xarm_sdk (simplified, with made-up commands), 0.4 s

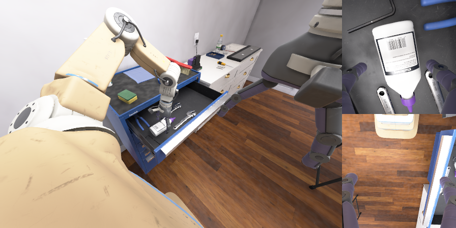R 282 39 380, 0 0 -100, 0 100 0, 126, tips 0 -74 146, 0 74 147. L 334 402 44, -16 9 -98, 23 97 6, 94, tips 0 51 146, 0 -59 146. Camera 79 61 550, 49 51 -71, 72 -70 0
right.set_servo_cartesian([281.8, 39.1, 380.0, -179.9, -0.2, 180.0])
right.set_gripper_position(850)
right.move_thumb(0.0, -74.4, 146.1)
right.move_index(0.0, 73.6, 146.7)
left.set_servo_cartesian([333.8, 402.4, 44.4, 176.7, -10.1, 167.4])
left.set_gripper_position(632)
left.move_thumb(0.0, 51.1, 145.9)
left.move_index(0.0, -59.2, 145.6)

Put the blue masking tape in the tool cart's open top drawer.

right.set_servo_cartesian([280.8, 39.4, 380.3, -179.9, -0.1, 180.0])
left.set_servo_cartesian([334.4, 424.3, 107.5, 175.0, 3.4, 170.7])
left.set_gripper_position(579)
left.move_thumb(0.0, 51.0, 145.9)
left.move_index(0.0, -50.9, 146.9)
